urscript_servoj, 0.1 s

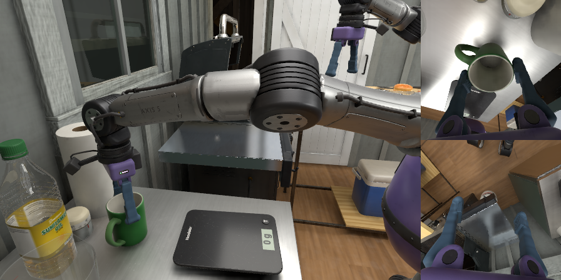R joints 123 1 -81 79 -58 103 -95, 372 65 324, -1 1 -100, 1 100 1, 100. L joints -47 117 12 47 130 -77 56, 429 741 90, 0 0 -100, 100 0 0, 81. Torso joints 240. Camera -59 832 436, 77 -51 -39, -56 -83 -2
servoj([2.1403, 0.0101, -1.4204, 1.3730, -1.0193, 1.7994, -1.6547]) # right
rq_move(0) # right
servoj([-0.8210, 2.0410, 0.2067, 0.8143, 2.2741, -1.3476, 0.9794]) # left
rq_move(48) # left
set_torso([0.240])

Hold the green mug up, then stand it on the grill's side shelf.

servoj([2.1079, 0.0279, -1.4203, 1.3660, -1.0066, 1.7689, -1.6213]) # right
servoj([-0.7613, 2.0577, 0.1993, 0.8043, 2.2569, -1.4038, 0.9846]) # left
rq_move(73) # left
